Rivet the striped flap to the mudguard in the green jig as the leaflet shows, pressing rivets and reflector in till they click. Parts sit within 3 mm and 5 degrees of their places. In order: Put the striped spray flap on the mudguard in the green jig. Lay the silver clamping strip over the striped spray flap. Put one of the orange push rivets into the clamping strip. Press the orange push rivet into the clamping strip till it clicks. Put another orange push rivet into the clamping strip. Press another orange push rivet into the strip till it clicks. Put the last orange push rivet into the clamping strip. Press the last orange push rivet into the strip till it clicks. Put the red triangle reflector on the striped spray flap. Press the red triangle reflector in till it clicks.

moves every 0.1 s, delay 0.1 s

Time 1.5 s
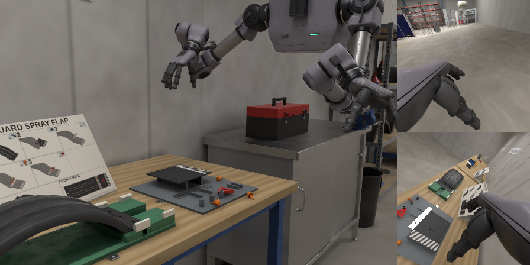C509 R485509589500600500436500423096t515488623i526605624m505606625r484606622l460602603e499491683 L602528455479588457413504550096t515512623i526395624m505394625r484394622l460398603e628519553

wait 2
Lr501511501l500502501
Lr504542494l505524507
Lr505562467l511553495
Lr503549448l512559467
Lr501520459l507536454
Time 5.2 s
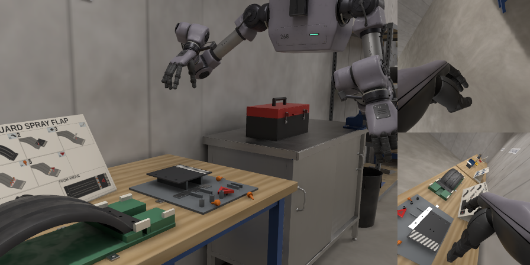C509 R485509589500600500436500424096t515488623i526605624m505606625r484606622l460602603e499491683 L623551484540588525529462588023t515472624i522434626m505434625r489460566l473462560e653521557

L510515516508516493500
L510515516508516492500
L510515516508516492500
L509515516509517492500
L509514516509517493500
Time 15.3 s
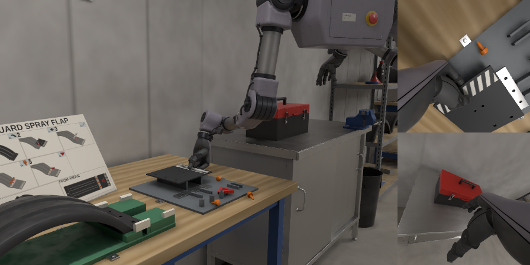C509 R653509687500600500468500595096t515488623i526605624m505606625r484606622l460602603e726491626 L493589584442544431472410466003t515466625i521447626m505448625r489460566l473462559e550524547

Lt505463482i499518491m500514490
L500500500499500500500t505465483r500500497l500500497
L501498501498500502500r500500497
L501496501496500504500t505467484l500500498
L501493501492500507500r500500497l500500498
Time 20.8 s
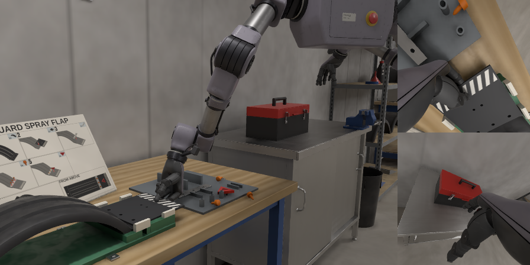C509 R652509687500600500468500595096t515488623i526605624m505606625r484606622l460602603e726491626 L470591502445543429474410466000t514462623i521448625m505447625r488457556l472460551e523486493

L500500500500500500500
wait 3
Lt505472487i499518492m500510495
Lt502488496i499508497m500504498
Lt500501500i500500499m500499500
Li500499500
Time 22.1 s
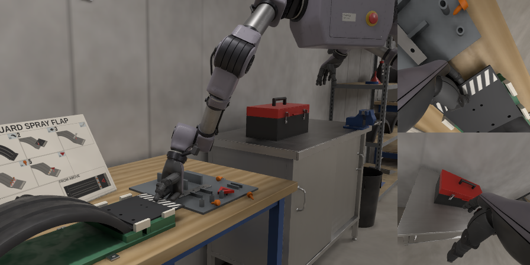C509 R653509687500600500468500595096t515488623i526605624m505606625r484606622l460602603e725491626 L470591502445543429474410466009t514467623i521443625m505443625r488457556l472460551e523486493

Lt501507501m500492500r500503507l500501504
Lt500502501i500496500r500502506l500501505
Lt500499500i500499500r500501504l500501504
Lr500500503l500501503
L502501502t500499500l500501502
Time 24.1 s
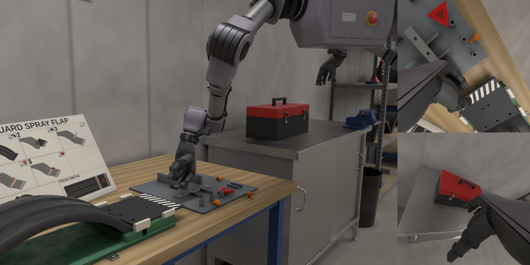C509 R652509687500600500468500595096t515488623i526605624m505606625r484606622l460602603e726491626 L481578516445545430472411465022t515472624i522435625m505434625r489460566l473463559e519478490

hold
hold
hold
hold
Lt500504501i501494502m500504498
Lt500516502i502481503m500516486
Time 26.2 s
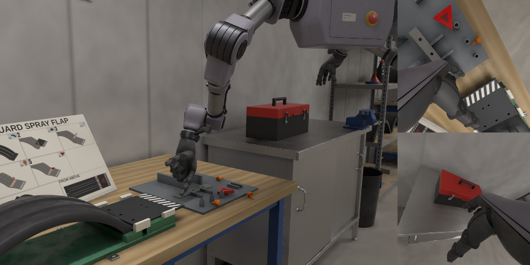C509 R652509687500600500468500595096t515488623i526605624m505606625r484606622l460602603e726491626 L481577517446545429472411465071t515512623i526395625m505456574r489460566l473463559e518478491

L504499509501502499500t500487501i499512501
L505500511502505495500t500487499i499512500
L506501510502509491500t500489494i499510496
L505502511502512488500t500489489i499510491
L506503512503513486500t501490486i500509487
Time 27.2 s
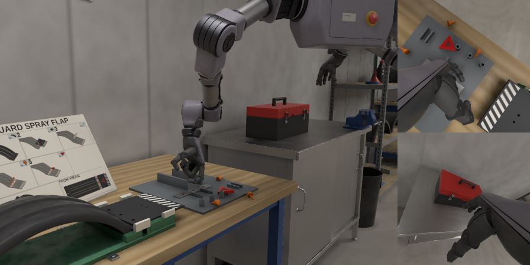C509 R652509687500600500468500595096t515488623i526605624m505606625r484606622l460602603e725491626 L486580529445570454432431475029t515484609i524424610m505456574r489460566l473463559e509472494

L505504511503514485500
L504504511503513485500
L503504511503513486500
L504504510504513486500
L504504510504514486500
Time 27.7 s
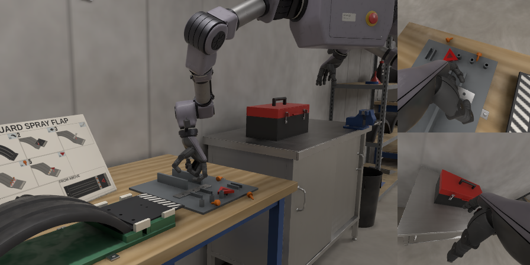C509 R653509687500600500468500595096t515488623i526605624m505606625r484606622l460602603e725491626 L489583535456585471413452491026t515482609i523425610m505456574r489460566l473463559e503470499

L502504510503514486500
L503505510503514485500
L504505510503513486500
L503505509503513486500
L503505509503514486500
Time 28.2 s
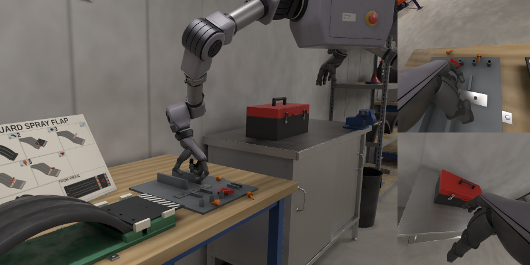C509 R653509687500600500468500595096t515488623i526605624m505606625r484606622l460602603e725491626 L491586541473595486404475512026t515482609i523426610m505456574r489460566l473463559e503476503

L502505509503514486500
L502505508503514486500
L501506507503513486500
L501505506502512487500
L500505505502511489500
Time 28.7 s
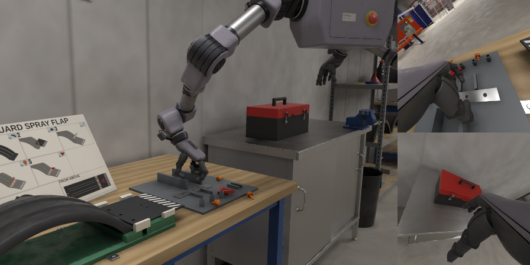C509 R653509687500600500468500595096t515488623i526605624m505606625r484606622l460602603e725491626 L493588545496600495406497534026t515482609i523426610m505456574r489460566l473463559e506487509

L500503503502508492500
L500502501501505495500
L500501500
hold
hold
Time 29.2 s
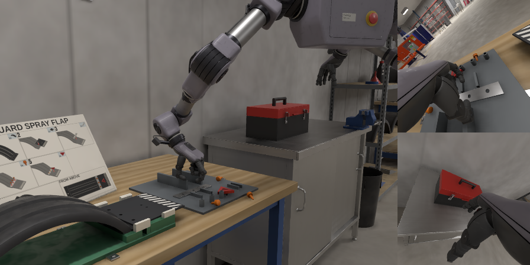C509 R653509687500600500468500595096t515488623i526605624m505606625r484606622l460602603e725491626 L493589546504600497409504542026t515482609i523426610m505456574r489460566l473463559e508492512

hold
L499510499
L499519498
L501522499
L500518499500501501500
L499513500
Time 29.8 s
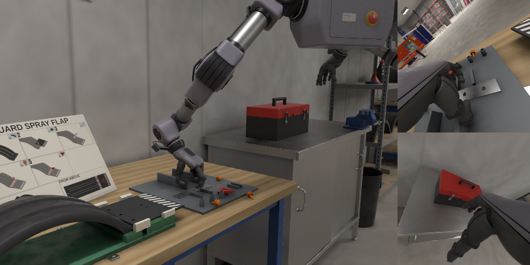C509 R653509687500600500468500595096t515488623i526605624m505606625r484606622l460602603e726491626 L493596546504600497409505542026t515482609i523426610m505456574r489460566l473463559e513499516

L500508500
L501504500
hold
hold
Lt500498500i500502500
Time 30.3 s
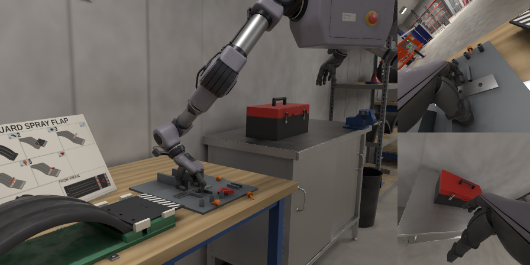C509 R652509687500600500468500595096t515488623i526605624m505606625r484606622l460602603e725491626 L493599546503600497410504543026t515482608i523426610m505456574r489460566l473463559e514501517

Lt500495500i499505500
Lt500495500
Lt500496500i499505500
Li499505500
Lt500498500i499505500
Lt500498500i499505500
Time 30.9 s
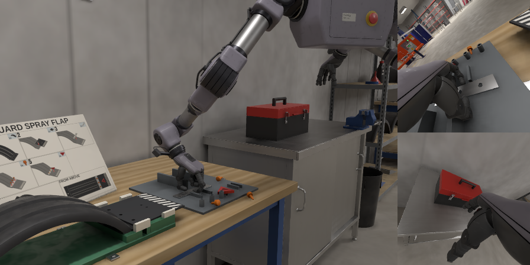C509 R653509687500600500468500595096t515488623i526605624m505606625r484606622l460602603e726491626 L493599546503600497410504543016t515476608i523433610m505456574r489460566l473463559e514501517

Lt500497500i500500499
Li500504498m500500499
Lt501498499m500500498r500500498l500500498
L500501500t501497499i500506498m500500497r500500497
Lm500500497l500500498
Lt501496499i500506498m500500497r500499498l500499498
Lt501495499i500507498m500500497r500499498
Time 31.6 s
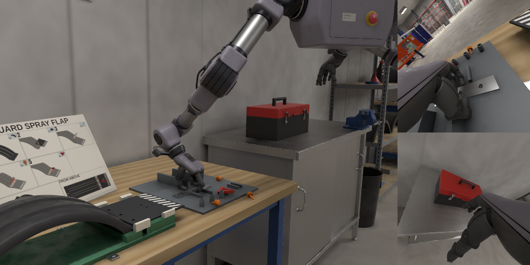C509 R653509687500600500468500595096t515488623i526605624m505606625r484606622l460602603e726491626 L493599546503600497410504543014t515475608i523435609m505456571r489460563l473462557e514501517

hold
Lt501494498i499508497m500500498r500499498l500499498
L500500500
Lt501492497i499510496m500500498r500500498l500500498
hold
Lt501490496i499511495m500500498r500500498l500500498
hold
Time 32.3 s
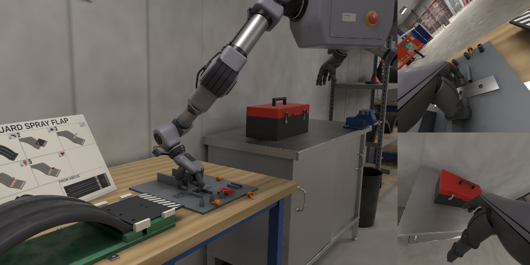C509 R653509687500600500468500595096t515488623i526605624m505606625r484606622l460602603e726491626 L493599546503600497410504543014t515475608i522435610m505456565r488458558l473461552e514501517

Lt501489496i499513494m500499498r500499498l500499499
Lt502488496l500499499
hold
L500499500
L500498500
L500496500
L500494500
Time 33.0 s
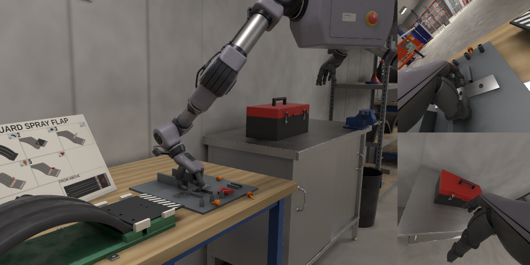C509 R653509687500600500468500595096t515488623i526605624m505606625r484606622l460602603e726491626 L493598546503600497410504543015t515475609i522436610m505455564r488458557l472460551e514500517

L499491500
L499489500501499500500t501487495m500500499r500499499
L499484499
L500480499
L500482500
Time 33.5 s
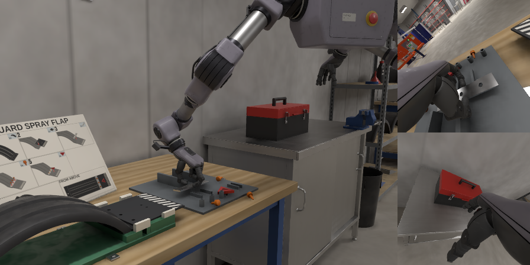C509 R653509687500600500468500595096t515488623i526605624m505606625r484606622l460602603e726491626 L493591545502600498409503542014t514475609i522437610m505455563r488457556l472460551e509493512

L500488500
L501494500
hold
hold
hold
L499498500500498500500
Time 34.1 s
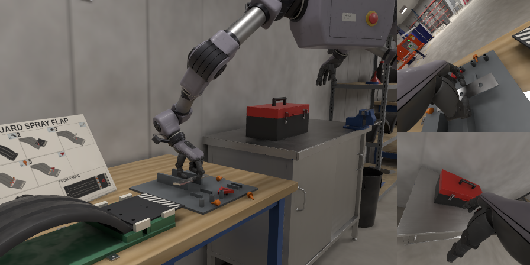C509 R653509687500600500468500595096t515488623i526605624m505606625r484606622l460602603e726491626 L493588546503600498409503542014t514475609i522437610m505455563r488457556l472460551e506489511

L499496500500495501500
L496493500500490502500
L493491500501485502500
L487488502501482503500
L483488503501481503500
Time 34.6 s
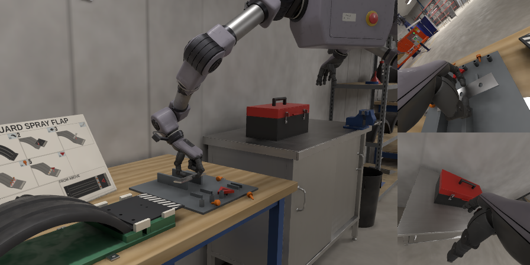C509 R653509687500600500468500595096t515488623i526605624m505606625r484606622l460602603e726490626 L491585546500600499403501526014t514475609i522437610m505455563r488457556l472460551e499479510

L479489504501481502500
L475490504501480502500
L470491504501480503500
L468492504501480503500
L467494505501480503500
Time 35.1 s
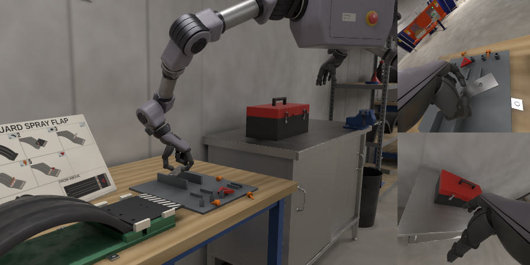C509 R653509687500600500468500595096t515488623i526605624m505606625r484606622l460602603e726491626 L478580548495600499400495492014t514475609i522437610m505455563r488457556l472460551e491468513

L466495506501481503500t503487494i499511495
L465496506500481503500
L464498506500480503500
L466500506501480504500
L469501505501481504500
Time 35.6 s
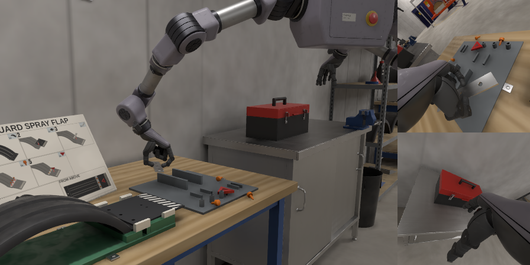C509 R652509687500600500468500595096t515488623i526605624m505606625r484606622l460602603e726491626 L460578550491600497410491457014t515474609i522436611m505455563r488457556l472460551e490471517

L470502505501481504500
L472504505501480503500
L476506504500480503500
L480508503500481504500
L485509503500482504500
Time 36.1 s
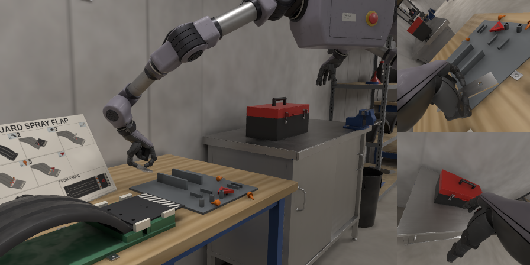C509 R653509687500600500468500595096t515488623i526605624m505606625r484606622l460602603e726491626 L446580553487599494431487429014t515474609i522436611m505455563r488457556l472460551e491477522

L490509502501483503500
L495507501501487502500
L498504500500492502500i499513493
L499502500
hold
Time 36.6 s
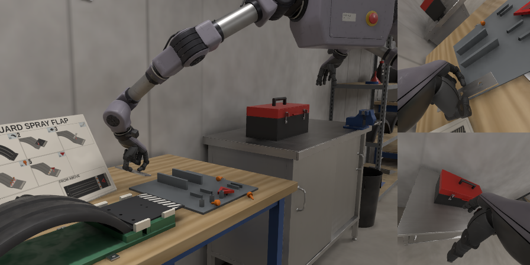C509 R653509687500600500468500595096t515488623i526605624m505606625r484606622l460602603e725491626 L443583553485598491449485415014t515474609i522436611m505455563r488457556l472460551e492478521

hold
hold
B497501500
B489502501
B478505501
B466508502
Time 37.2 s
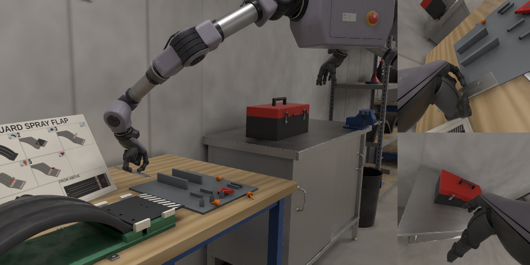C509 R653509685500600500468500595096t515488623i526605624m505606625r484606622l460602603e726491622 L443583551485598491449485415014t515474609i522436611m505455563r488457556l472460551e493478517

B455511502
B445513503
B440514503
B435515504
B432515504
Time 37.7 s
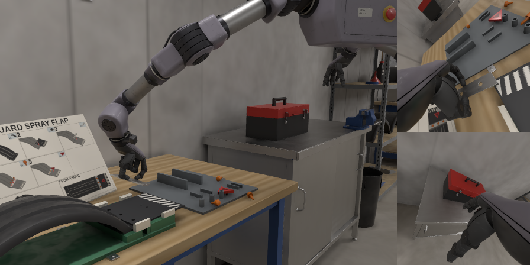C509 R654509659500600500467500594096t515488623i526605624m505606625r484606622l460602603e728491595 L445583522485598491450485415014t515474609i522436611m505455563r488457556l472460551e496478487

B432515503
B435515503
B440514503
B447512503
B458509502
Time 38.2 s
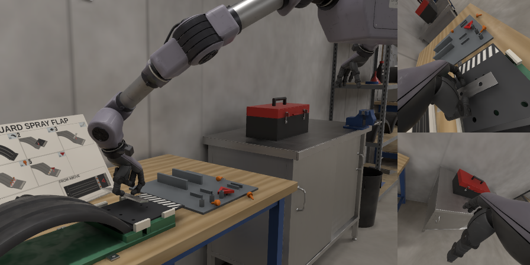C509 R657509625500600500466500594096t515488623i526605624m505606625r484606622l460602603e731491563 L449583485485598491451484414014t515474609i522436611m505455563r488457556l472460551e500478453

B469507502
B480505501
hold
hold
hold
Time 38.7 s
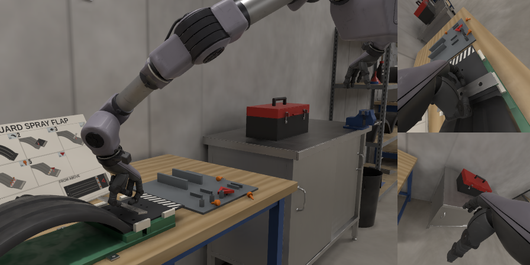C509 R657509613500600500466500594096t515488623i526605624m505606625r484606622l460602603e732491554 L451583473485598491452485414014t515474609i522436611m505455563r488457556l472460551e502478443

hold
hold
hold
hold
L498504501500501500500
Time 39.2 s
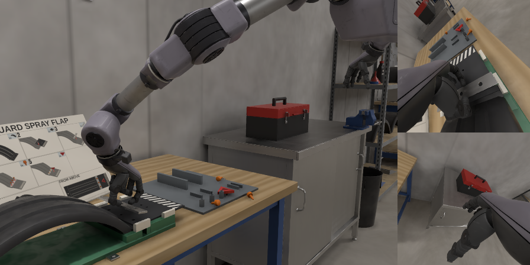C509 R657509614500600500466500594096t515488623i526605624m505606625r484606622l460602603e732491554 L451583474485598491452485414014t515474609i522436611m505455563r488457556l472460551e501478443

L497509503500502500500
L498512503500502500500
L499513502
L499510500
L500506501t502491497i499510495
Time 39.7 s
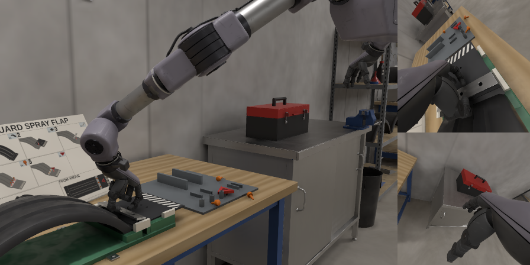C509 R657509613500600500466500594096t515488623i526605624m505606625r484606622l460602603e732491554 L450589475485598491450485415014t515474609i522436611m505455563r488457556l472460551e503486450

L500502500t501497499i500504498
L500501500t500501500i500499500
hold
Lt500501500i500498500
Lt500503500i500495500m500501503r500501503l500501502
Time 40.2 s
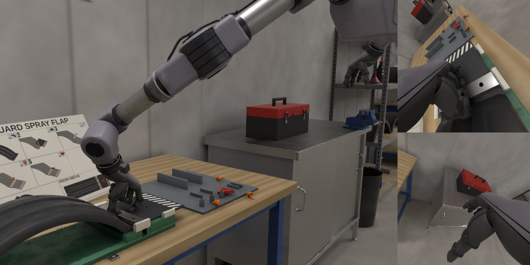C509 R657509613500600500465500594096t515488623i526605624m505606625r484606622l460602603e732491554 L450589475485598491450485415015t515475609i522435611m505455563r488457556l472460551e504487450

Lt500503500i500495499m500500506r500502506l500501504
Lt500501500m500500506r500503507l500501505
Li500499499m500500506r500502506l500501505
L500498500m500501505l500501504
L500495500t500499500m500501504r500500502
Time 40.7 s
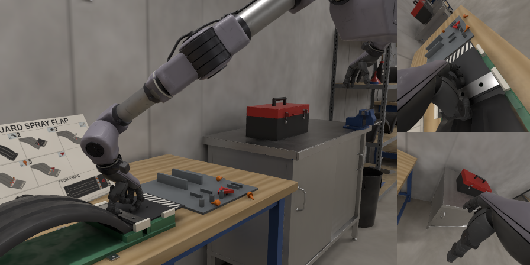C509 R657509613500600500466500594096t515488623i526605624m505606625r484606622l460602603e732491554 L450589475485598491450485415019t515477609i523430610m505456572r489460565l473462558e503486450

L499489499
L499484499r500500501
L499483500
L500486500
L501492501
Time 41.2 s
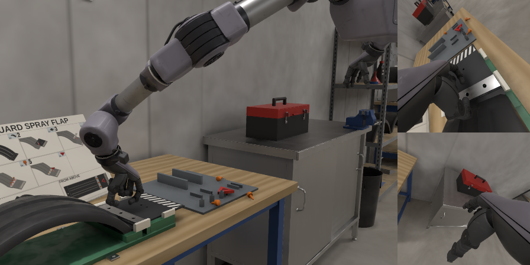C509 R657509613500600500465500594096t515488623i526605624m505606625r484606622l460602603e732491554 L450582475484598491450484415018t515476609i523430610m505457574r489460566l473462559e501478444

hold
hold
L500500500
L500498500
L501492501
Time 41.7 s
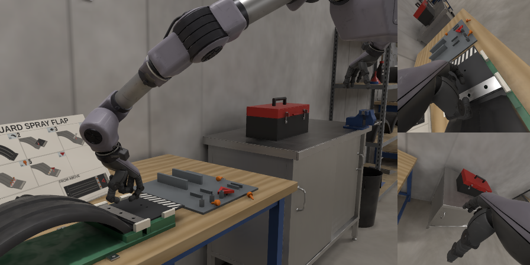C509 R657509613500600500466500594096t515488623i526605624m505606625r484606622l460602603e732491554 L450581475485598491450484415018t515476609i523430610m505457574r489460566l473462559e501477443

L502486502
L504487503
L505492504
L505497503
hold
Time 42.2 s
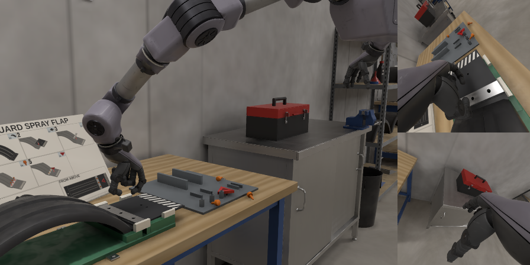C509 R658509613500600500466500594096t515488623i526605624m505606625r484606622l460602603e732491554 L452577476484598491450484415018t515476609i523430610m505457574r489460566l473462559e498469440

hold
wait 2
Lt500502503i500497505
Lt500511512i501486514
Lt500525515i502473515
Lt500530510i502474508
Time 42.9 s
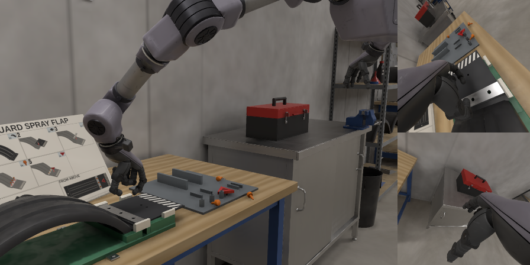C509 R657509613500600500465500594096t515488623i526605624m505606625r484606622l460602603e732491554 L452577476485598491450484415031t515484618i524419622m505457574r489460566l473462559e498469440

Li502482500
hold
Lt500504499
Lt500503499
hold
